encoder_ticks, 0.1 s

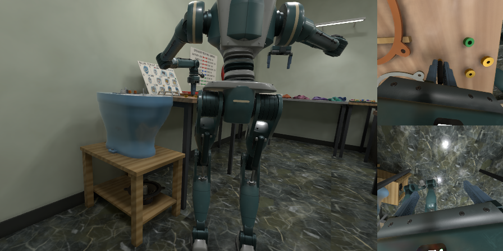R joints 57 66 -39 126 92 -114 55, 347 -298 1023, -1 0 -100, 0 -100 0, 110. L joints 51 39 -55 87 60 -96 -24, 502 241 830, -1 -1 -100, -88 -48 1, 14. Torso joints 393. Base. Camera -937 139 846, 98 8 -18, 9 -99 5
2702,2804,1607,3482,3099,747,2670,110,2629,2486,1426,3034,2735,958,1773,14,393,0,0,2048

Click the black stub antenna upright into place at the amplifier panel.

2702,2804,1607,3482,3099,747,2670,110,2629,2486,1426,3034,2735,957,1773,0,393,0,0,2048
